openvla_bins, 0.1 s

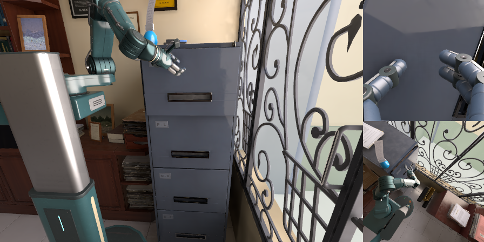R -9 -227 691, 62 3 78, 36 88 -32, 34, tips 0 -25 123, 10 23 123, -10 23 123. Camera 1357, -2 -94 -33

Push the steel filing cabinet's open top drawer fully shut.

129 126 133 128 128 128 98 128 128 128 128 128 128 128 128 128
